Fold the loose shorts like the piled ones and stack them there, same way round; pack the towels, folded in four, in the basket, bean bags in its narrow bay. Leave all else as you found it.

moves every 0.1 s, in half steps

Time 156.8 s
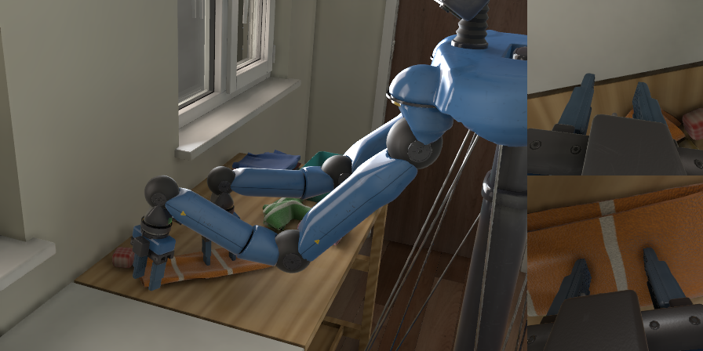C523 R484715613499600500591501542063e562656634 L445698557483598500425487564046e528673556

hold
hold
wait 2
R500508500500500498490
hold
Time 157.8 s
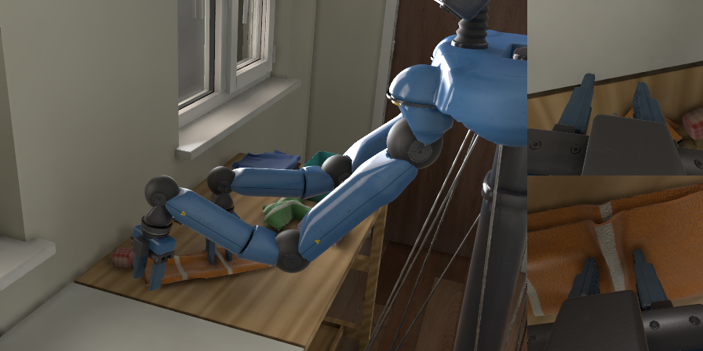C523 R484716613499600499591501542038e561656634 L445698557483598500425487564046e528673556

R502510500500500500497
hold
R502510502500500498490
hold
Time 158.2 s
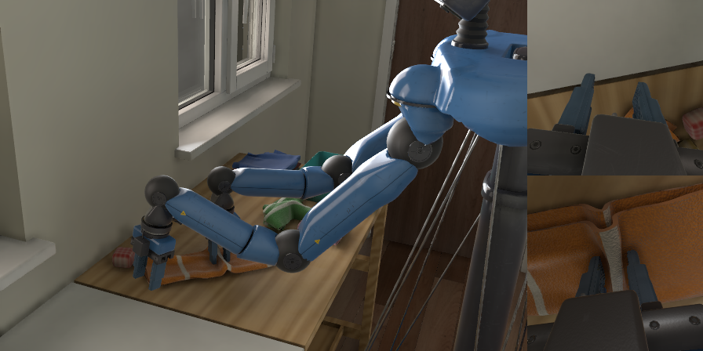C523 R484716613499600499591501542026e561656634 L445698557483598500425487564046e528673556

R500510500502500500497
hold
R502510502500500500490
hold
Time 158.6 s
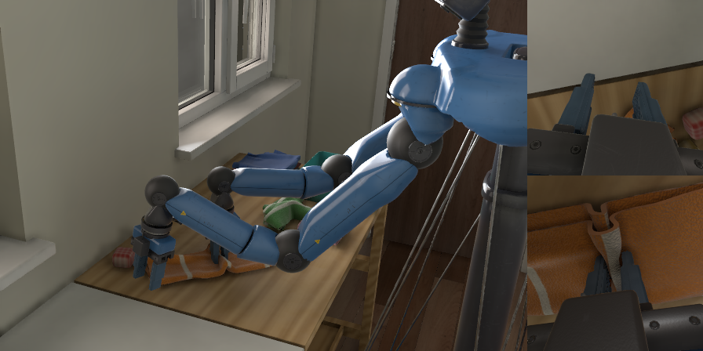C523 R484715613499600500591501542015e561656633 L445698557482598500425487564046e528673556

R502510502500500498497
hold
R500510500500500500493
R500510500500500500493
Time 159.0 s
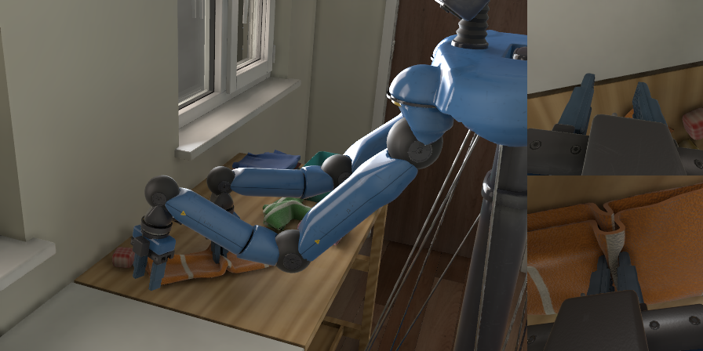C523 R484715613499600500591501542011e561656633 L445698557483598500425487564046e528673556

R502510502500500498495
R502510502500500498495
R502512502500500500495
hold
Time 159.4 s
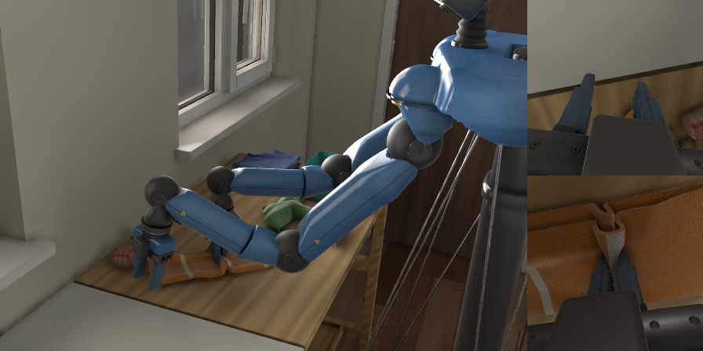C523 R484715613500600500591500542011e561656633 L445698557483598500425487564046e528673556

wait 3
R502510502
hold
hold
R502502502
R502492502
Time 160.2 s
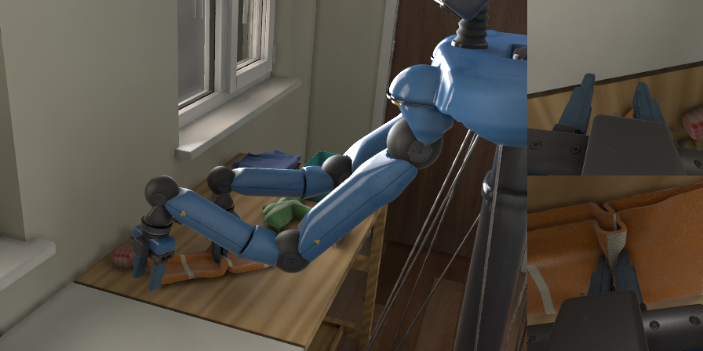C523 R484715613499600500591501542010e562656634 L445698557483598500425487564046e528673556

R500478502
R500464500
R500458500
R500458500500500498500
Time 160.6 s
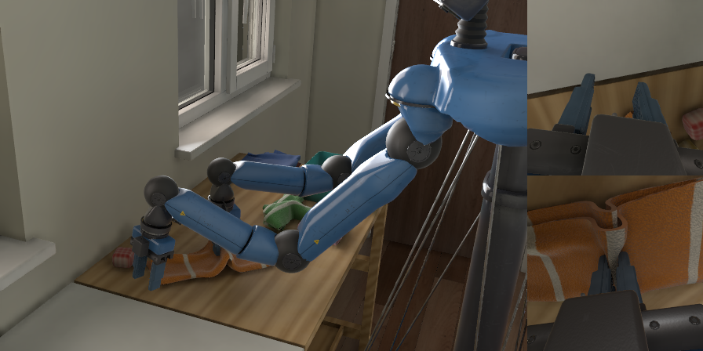C523 R484708614500600500591500542009e561656634 L445699557483598500425487564046e528673556

R500466500
R500476500
R500488500
hold
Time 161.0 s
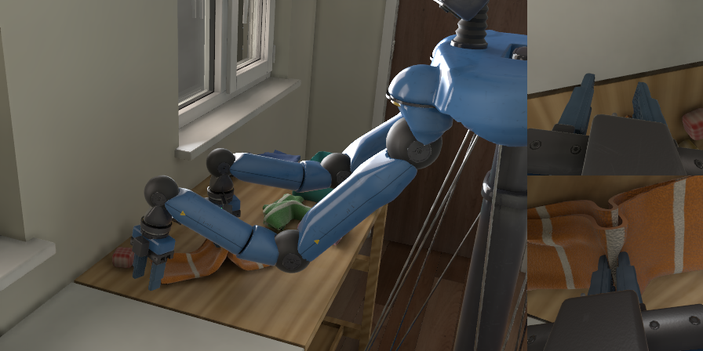C523 R484703614501600500591500542009e560655633 L445698557483598500425487564046e528673556

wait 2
R500498500
R500492500e500492500 L500494500e502492500
R500484500e500482500 L500484500e500484500
R500476500e500476500 L502474500e500476500
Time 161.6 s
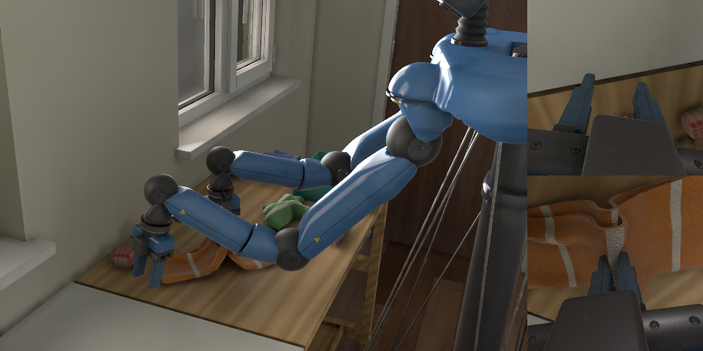C523 R484701614501600500591500542009e560653633 L444697557483598500425487564046e528672556

R502468500e500468500 L502468500e500468500
R502460500e500462500 L500460500e500460500
R502454500e500458500 L500454500e498458500
R500448500e498458500 L502448500e496456501
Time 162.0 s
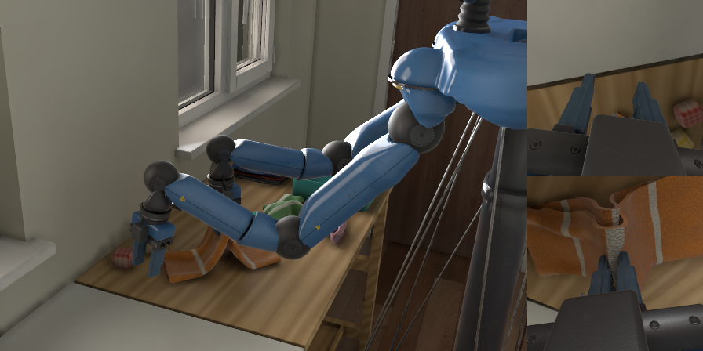C523 R484694614501600500591500542009e560645633 L445690557483598500425487564046e528663556

R500452500e498458500 L502452500e498458500
R500456500e500458500 L500458500e500458500
R502460502e500460500 L500460500e500458500
R500460500e500460500 L500458500e500458500
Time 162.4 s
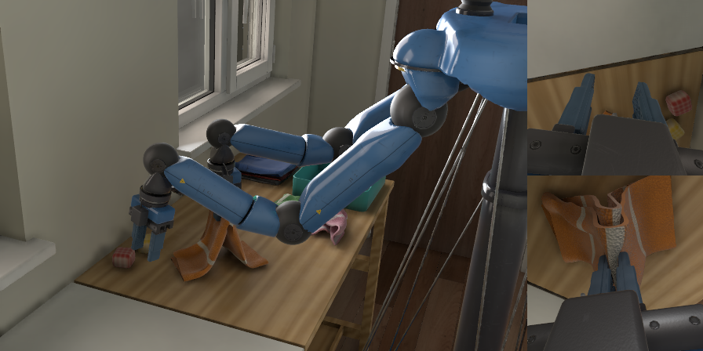C523 R484683614501600500591500542009e560635633 L445678557483598500425487564046e527654556

R500458500e500460500 L500458500e500460500
R500458500e500460500 L500460500e500460500
R502462500e500460500 L502464500e502462500
R502460500e500460500 L502460500e502460500
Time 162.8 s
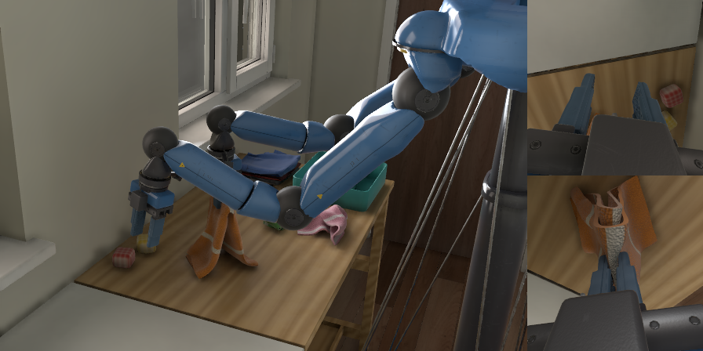C523 R484674614501600500591500542009e560626633 L445669557483598500425487564046e527645556

R500460500e500460500 L500460500e500460500
R500458500e500460500 L500458500e498460500
R500458500e500460500 L500458500e500460500
R500460500e500460500 L500460500e500460500
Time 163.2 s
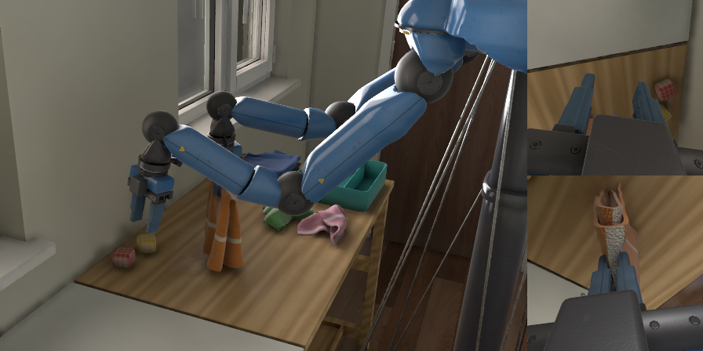C523 R484666614501600500591500542009e560618633 L445661557483598500425487564046e527636556

R502462500e500460500 L502462500e502462500
R502460500e500460500 L502460500e502460500
R502456500e500458500 L500456500e500458500
R500456500e500458500 L500456500e500458500
